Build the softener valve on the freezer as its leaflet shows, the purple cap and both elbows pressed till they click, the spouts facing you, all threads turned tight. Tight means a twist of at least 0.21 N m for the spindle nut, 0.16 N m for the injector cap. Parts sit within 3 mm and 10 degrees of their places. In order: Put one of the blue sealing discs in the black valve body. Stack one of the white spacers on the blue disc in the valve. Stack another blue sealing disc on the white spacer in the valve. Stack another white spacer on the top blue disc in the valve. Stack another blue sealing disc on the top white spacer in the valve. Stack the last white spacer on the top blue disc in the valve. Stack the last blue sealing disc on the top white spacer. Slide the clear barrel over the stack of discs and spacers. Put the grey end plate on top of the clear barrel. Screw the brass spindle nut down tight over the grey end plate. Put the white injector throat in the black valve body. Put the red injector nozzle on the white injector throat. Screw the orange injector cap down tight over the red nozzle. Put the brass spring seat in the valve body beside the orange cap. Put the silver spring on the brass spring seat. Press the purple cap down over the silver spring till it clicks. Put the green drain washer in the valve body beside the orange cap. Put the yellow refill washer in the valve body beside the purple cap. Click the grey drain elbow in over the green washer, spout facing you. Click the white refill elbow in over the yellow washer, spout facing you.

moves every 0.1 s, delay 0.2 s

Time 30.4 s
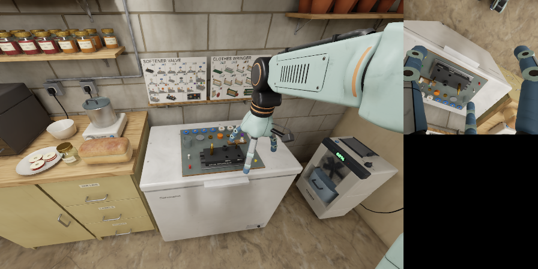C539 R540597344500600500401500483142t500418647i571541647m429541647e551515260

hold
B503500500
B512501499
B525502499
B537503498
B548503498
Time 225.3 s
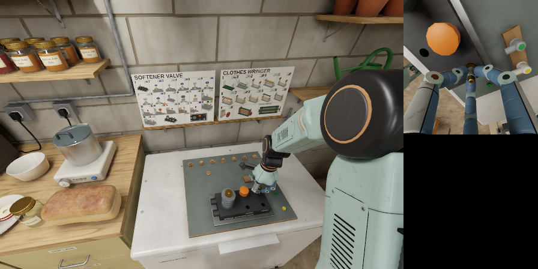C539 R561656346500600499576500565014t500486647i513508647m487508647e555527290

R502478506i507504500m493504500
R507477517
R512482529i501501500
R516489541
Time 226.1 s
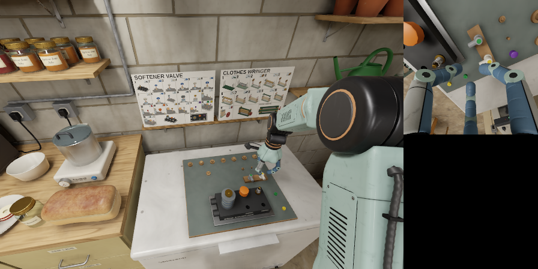C539 R569647369500600499576501565032t500476647i521512647m479512647e559534299

R518518543
R516523540
R513526532
R508524519
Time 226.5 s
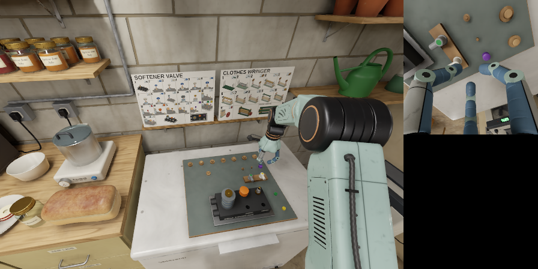C539 R577654387500600498576501565032t500476647i521512647m479512647e563549313

R503518507
R500509501
hold
hold
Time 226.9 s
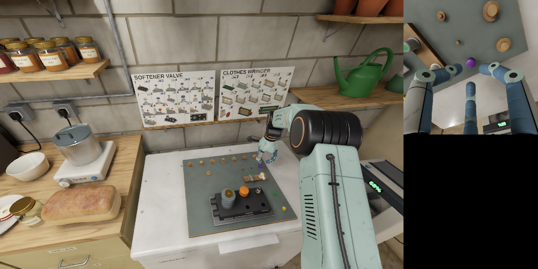C539 R579662393500600499576501565032t500476647i521512647m479512647e565557318

hold
R500506500
R500513500
R500520500
R500521500
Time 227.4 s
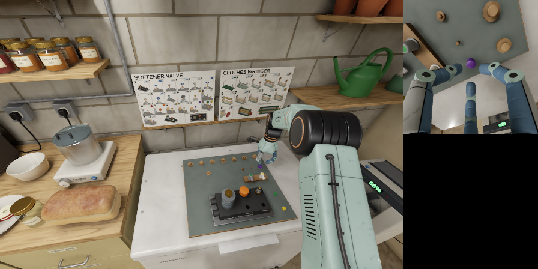C539 R579664393500600499576500565032t500476647i521512647m479512647e565558319

R500517500
R500510500
R500504500
hold
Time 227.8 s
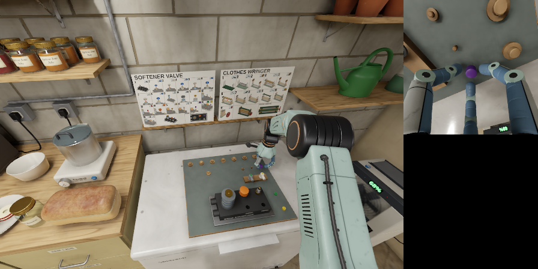C539 R579672392500600499576500565032t500476647i521512647m479512647e565562321

hold
hold
Rt500505500i496497500m505497500
hold
Rt500505500i496497500m505497500
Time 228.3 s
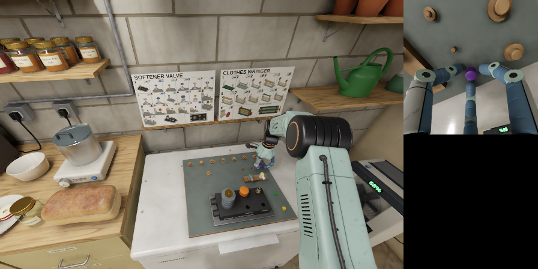C539 R579672392500600499576500565030t500477647i520512647m480512647e565562321

Rt500505500i495497500m505497500
Rt500505500i495498500m505497500
Rt500505500i495497500m505497500
Rt500502499i497498498m503498498
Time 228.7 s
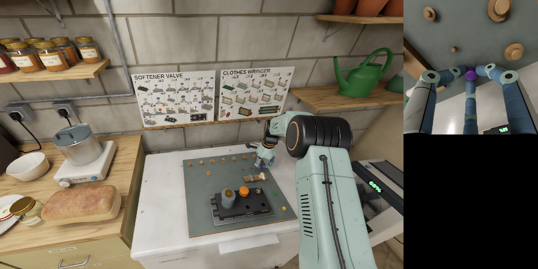C539 R579672392500600499576500565018t500483647i515509647m486508647e565562321

Rt500505497i493496496m507496496
R500499500i492496495m508495495
R500495500i493496496
R498489497
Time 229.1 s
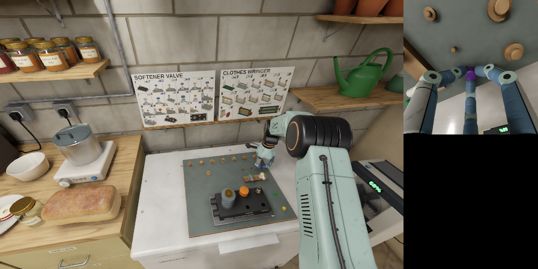C539 R579672392500600499576500565016t500484647i514508647m486508647e565562321

R496483491m507496496
R492478481
R488474470
R485473461
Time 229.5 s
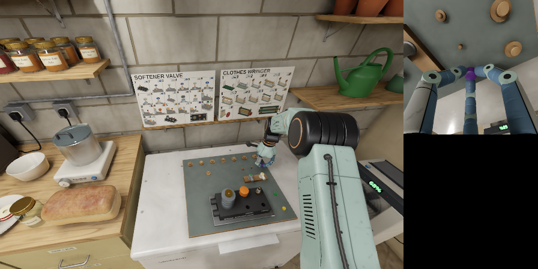C539 R577666388500600500576500565016t500484647i514508646m487507646e564555317

R483475457
R482477457
R481478456
R482480456
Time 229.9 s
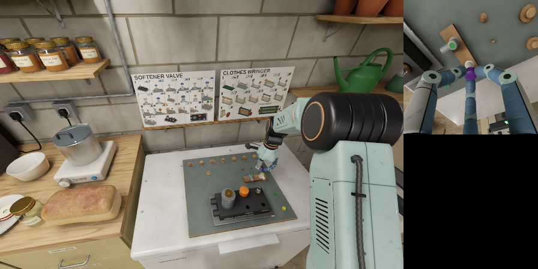C539 R570655371500600500576500565016t500484647i514508646m487507646e560538303

R482482456
R483487460
R487495468
R492501480
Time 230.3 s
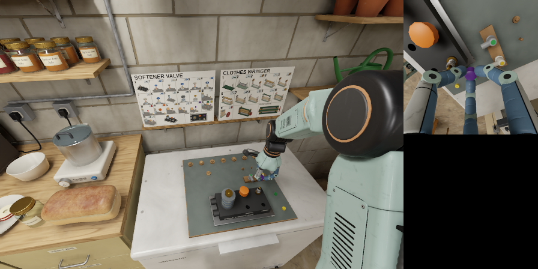C539 R563647352500600500576500565016t500484647i514508646m487507646e556526288

R496506492
R499506498
R500504500
hold
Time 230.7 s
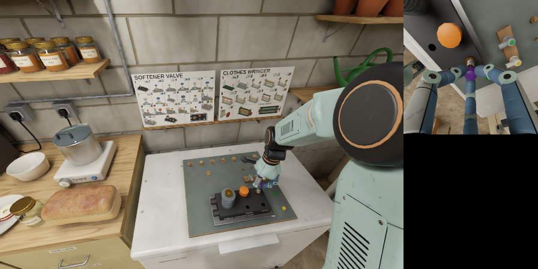C539 R561648346500600500576500565016t500484647i514508646m487507646e555524285

hold
hold
R501501500
R501502500
R500504500
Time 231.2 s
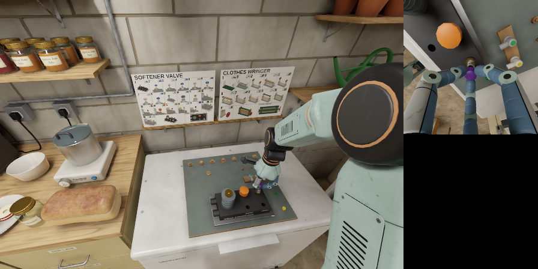C539 R561649346500600499576500565016t500484647i514508646m487507646e555525285

R500505500
R500505500
R500505500
hold
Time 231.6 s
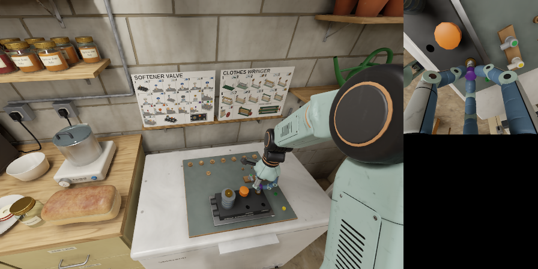C539 R561651346500600499576500565016t500484647i514508646m487507646e555525286

hold
hold
Rt500514493i484491491m517491490
R500502500t500525484i471483478m530483477
R500504500t500534476i462478464m539478463
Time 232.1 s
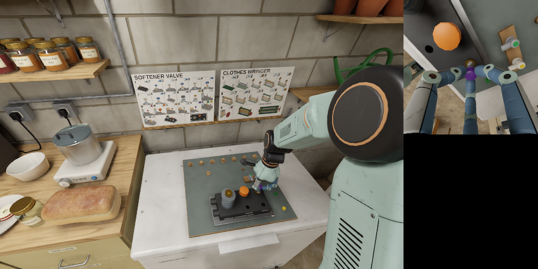C539 R561652346500600499576500565016t500484646i514508646m487507646e555526287

R500507500i462478463m538477462
R500509500t500532477i462479464m538477463
R501512500
R501514500
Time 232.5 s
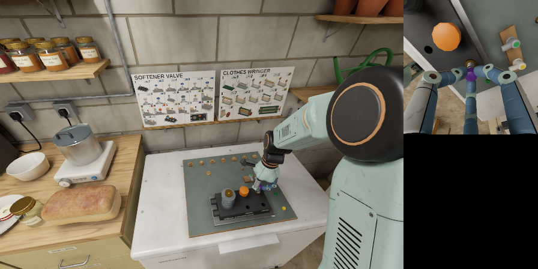C539 R561653347500600500576500565012t500486645i513506645m488508645e555526288

R501515500
hold
hold
hold
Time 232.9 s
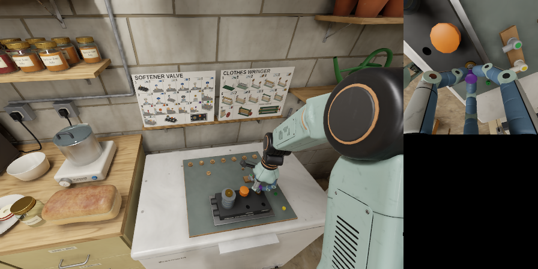C539 R561654347500600500576500565011t500487644i514503644m489508645e555527289

R501506501
R501501501
R501498501500500500500
R500496500
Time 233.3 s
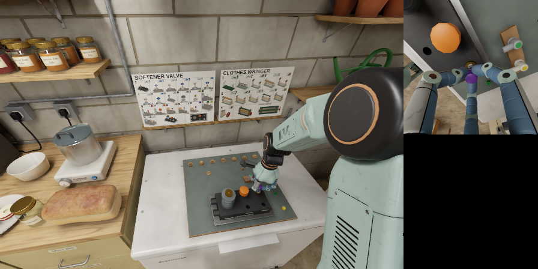C539 R561654346500600499576500564011t500487644i514503644m490509644e555527289

R500496500
hold
hold
Rt500516491i477490486m521486486
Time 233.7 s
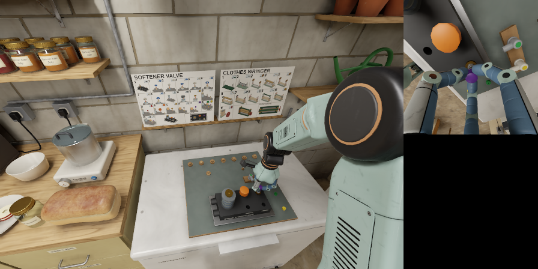C539 R561654346500600499577500564012t500487644i514503645m490509645e555526288

Rt500500499i499500500m501500500
R500496500t500498500i501501500m499501500
R500494500t500497499i503501499m497502499
R500488500t500498499i502501499
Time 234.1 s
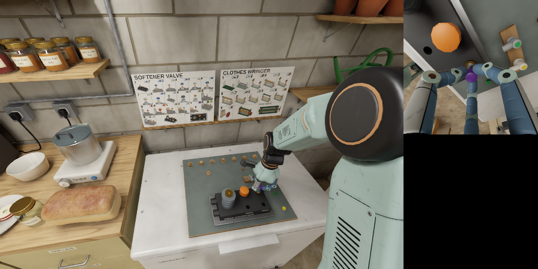C539 R561653346500600500577500564017t500484645i517504646m488510646e555526288

R501482500500502500500
R504483500500507500500t500498501i502503501m497501501
R506488500500513500500t500497502i501504501m495500501
R509492502500515500500t500496502i501505501m495500501
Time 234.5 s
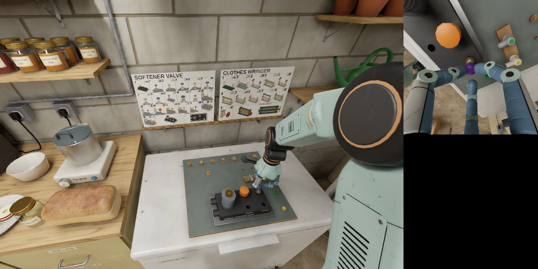C539 R562647347500600500579500561021t500482644i519505645m486512645e555524284

R511494502499516500500i501504501
R512496502499516500500t500498501m498500501
R511497502500516500500
R510500502500514500500t500499500
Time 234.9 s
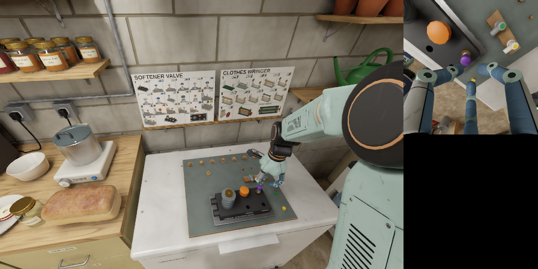C539 R566644347500600499591500541028t500478646i519510646m481512646e556523283

R508503502500511500500i500501500
R504503501
hold
R500500500
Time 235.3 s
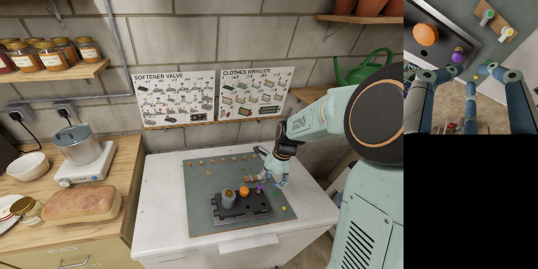C539 R570644348500600499597500526029t500477646i520511646m480512647e557524284

hold
Rt500499500i501500500m499500500
Rt500491503i508504503m492504503
Rt500472506i524514505m476514505
Rt500458504i540523503m460523503
Rt500454497i542524497m458524497
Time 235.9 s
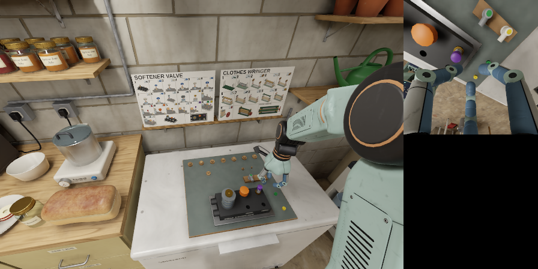C539 R570644348500600499597500526040t500471648i524514648m476514649e557524284

Rt500468494i529517494m471517494
Rt500483495i515509495
Rt500493498
Rt500498499
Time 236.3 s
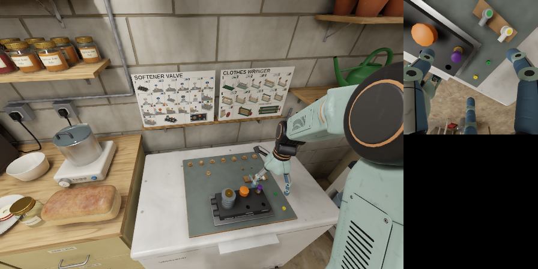C539 R570644348500600499597500526141t500421648i568539648m432539648e557524284

hold
R501500500500501500500t500506500i495497500m505497500
R503501501500502500500t500514500i489494500m511494500
R506502501500503500500i490494500m510494500
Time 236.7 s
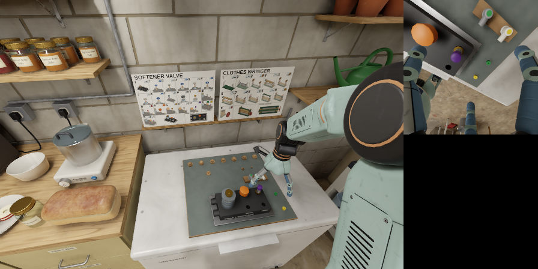C539 R570644348500600499597500526142t500418646i571541646m430541647e558524284

R508502501500506500500t500509500i490495500m509494500
R508502501500508500500t500506500i490494500m510494500
R507502502500509500500i490494500m510494500
R507502502500509500500t500505500i490494500m510495500
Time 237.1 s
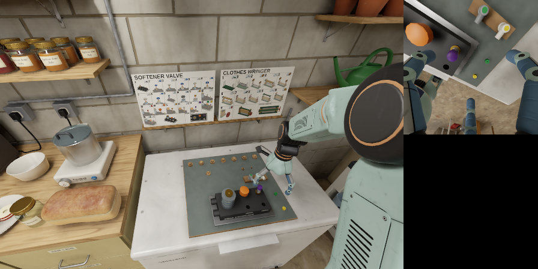C539 R572645349500600499598500519118t500433647i558534647m442533647e559525285

R507503502500509500500t500506500i490494500m510495500
R507503501500508500500t500508500i490494500m510494500
R507503501500509500500t500509500i490494498m510494498
R506503501500509500500t500509500i490494494m510494494
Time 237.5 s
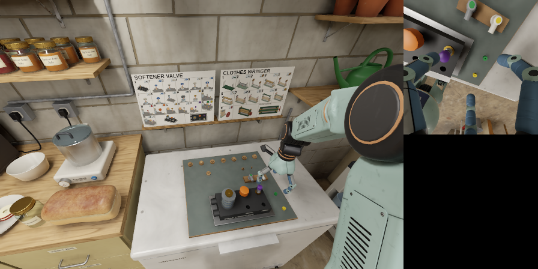C539 R575646350500600499600500506094t500440647i545526647m455526647e560526287

R506504501500508500500t500509500i490494490m510494490
R506504501500508499500t500508500i489494488m511494488
R506504501500509499500t500511494i490495492m510494492
R506504502500509500500t500512490i491495496m509495496
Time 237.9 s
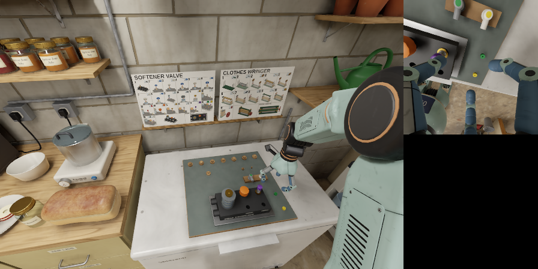C539 R578647350500600499600500493065t500451647i532518639m468518639e561527288

R505505502501509500500t500512488i492495499m508495499
R505505501501509500500t500512491i495497499m505497499
R505505501500508500500t500509495i496497499m504498499
R505505501500508500500t500507499
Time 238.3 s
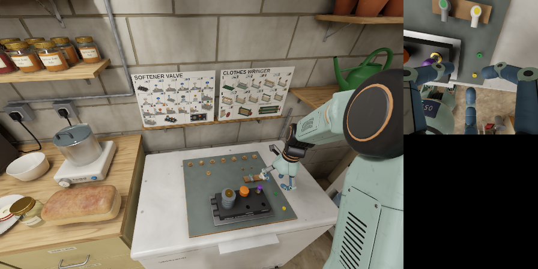C539 R581649351500600500598500479038t500467636i521512633m479512633e562528289

R505506501500509500500t500505500
R505506501500509500500t500504500i499500500
R504506501500509500500t500504499
R503506501500509500500t500504498i497498498m503498498
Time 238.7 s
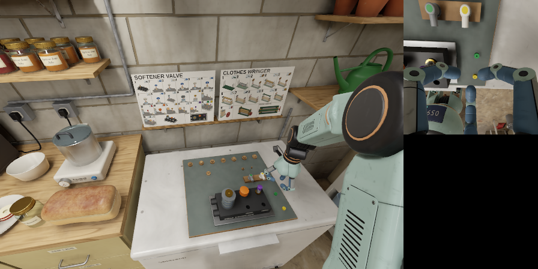C539 R583652351500600500594500467028t500476633i518510632m482511632e564529291

R503506501500508500500t500501500i499499500m501499500
R503507501500508500500t500502499i496498498m504498498
R503507500500509500500t500500501i501501501m499501501
R503507500500509500500
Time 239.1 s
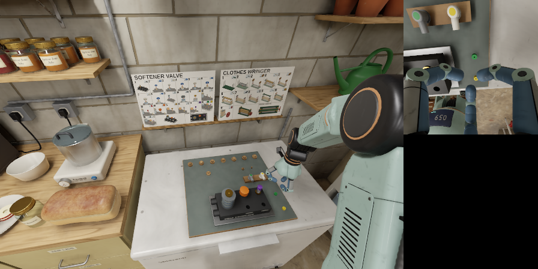C539 R584654352500600499589500455023t500479632i516509632m483510632e565531293

R502507500500509500500
R502507500500508500500
R502507500500508500500
R502507501500509500500
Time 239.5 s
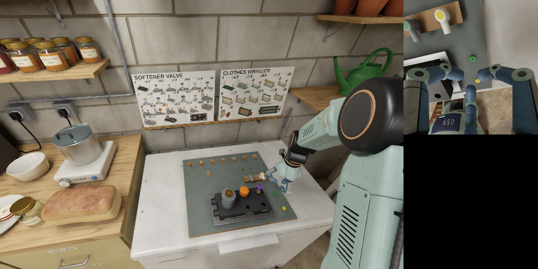C539 R585657352500600499582500443024t500479633i517510632m483510632e566532295

R501507501500509500500
R501508500500508500500
R500509499500506499500
R500510500500504499500
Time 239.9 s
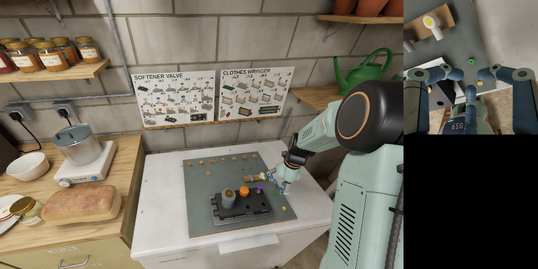C539 R586661352500600499574500433025t500479633i517510632m483510632e567534297

R500508500
R500506500
hold
hold
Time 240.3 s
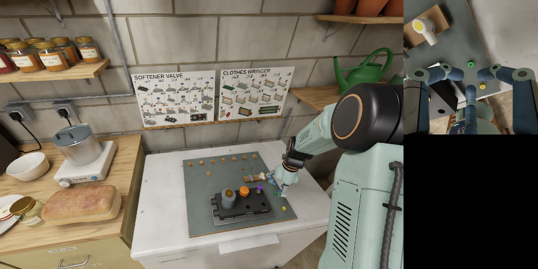C539 R586664352500600499571499429025t500479633i517510632m483510632e567535299

hold
R501506501
R501513501
R500519500
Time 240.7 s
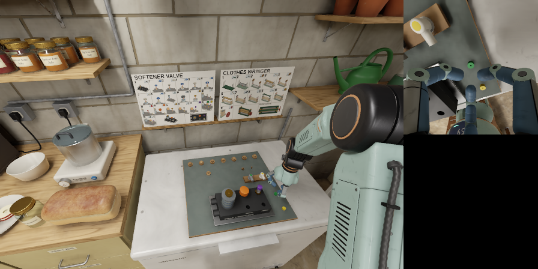C539 R586665352500600499571499429025t500479633i517510632m483510632e567536300

R500521500
R500517500
R500511500
hold
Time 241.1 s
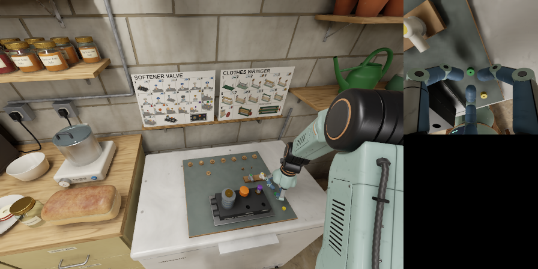C539 R586673352500600499571499429025t500479633i517510632m483510632e569540304

hold
R500500500
hold
Rt500505500i496498500m504497500
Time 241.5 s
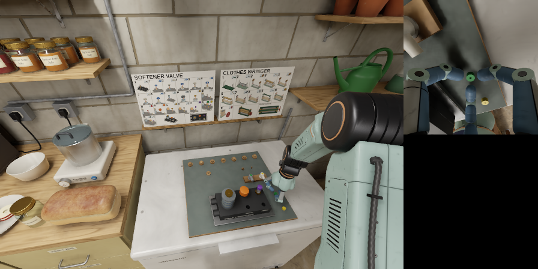C539 R586675352500600499571499429025t500479633i517510632m483510632e569541305

hold
Rt500505500i496498500
Rt500504500i496497500m504498500
Rt500504500i496497500m504498500
Rt500504500i496497500m504498500
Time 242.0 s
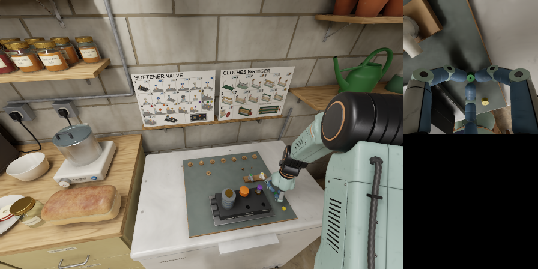C539 R586675352500600499571499430014t500485633i513508632m487508632e569541305

Rt500504500i496498500m504498500
Rt500502500i498499500m502499500
Rt500501498i497499497m503498497
Rt500502497i496498496m504497496
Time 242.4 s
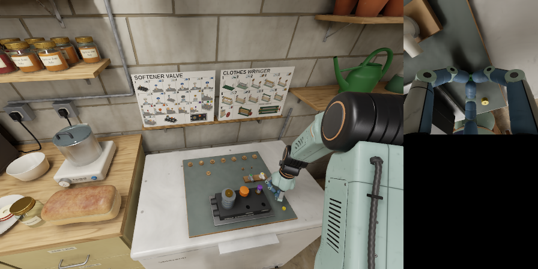C539 R586675352500600499571499430008t500489633i510506634m489506634e569541305

hold
R500499500m504498497
R500498500
R500497500
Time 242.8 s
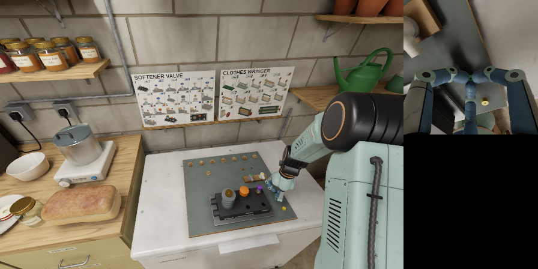C539 R586675352500600499571499430008t500488632i510506633m489506633e569541305

R500494500
R499485500
R498475499
R493466496
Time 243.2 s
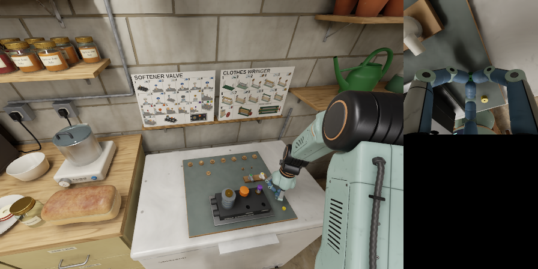C539 R586671352500600499571499429008t500488632i510506633m489506633e568539303

R486460492
R476462487
R468468482
R462477479
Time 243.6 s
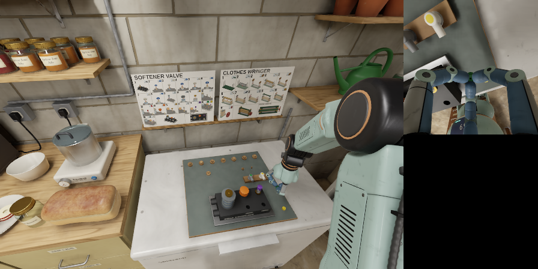C539 R580656349501600500571499429008t500488632i510506633m489506633e563529292

R459485478
R458494478
R457501477
R459510478
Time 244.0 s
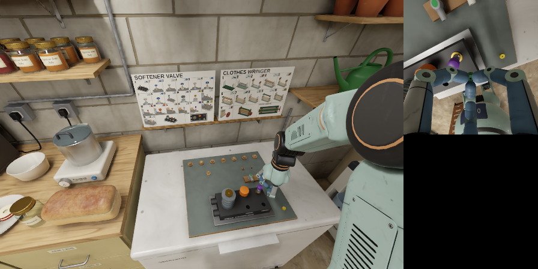C539 R563649339501600500571499430008t500488632i510506633m489506633e555522280

R464518481
R474524486
R487524493500500501500
R495519497
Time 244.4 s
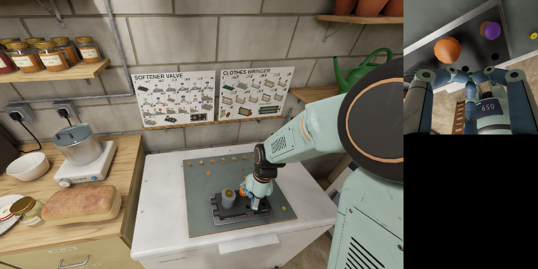C539 R549655330501600499571499430008t500488632i510506633m489506633e550522280

R499512499
R500505500
R500501500
hold
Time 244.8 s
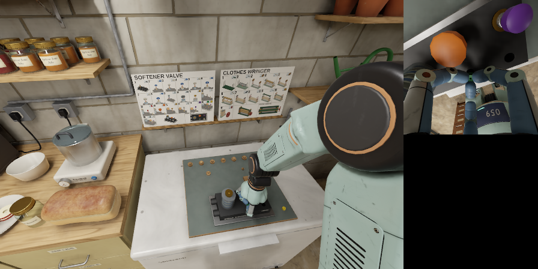C539 R547661329500600499571499430008t500488632i510506633m489506633e549524284

R500500500
hold
R500501501
R501503501
R501504501t500502499m505498496
R500505501
R500504500
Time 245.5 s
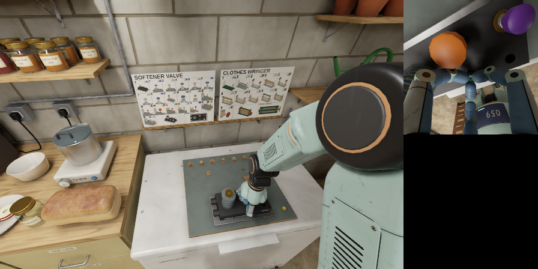C539 R547662330500600500571499430008t500488632i510506633m489506633e550525285

R500504500
hold
hold
hold
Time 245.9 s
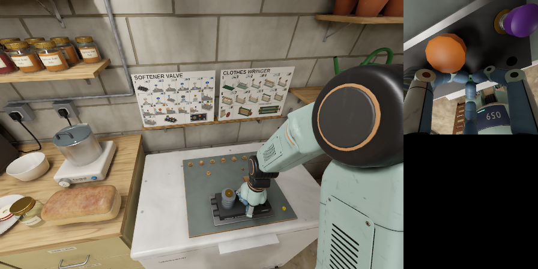C539 R547664330500600499571499430008t500488633i510505633m489506632e549525286

R500499500i497498498m504499498
Rt500501500i499499500m501500500
R500498500t500499500i501501500m499501500
R500496500t500496500i503502500m497502500
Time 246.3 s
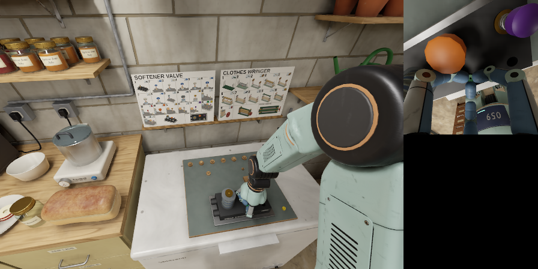C539 R547663330500600500571499430008t500488633i510505633m489506632e549525286

R500487500t500494500i505503500m495503500
R502478499t500493500i507504500m494503500
R509473500i505503500
R517475502
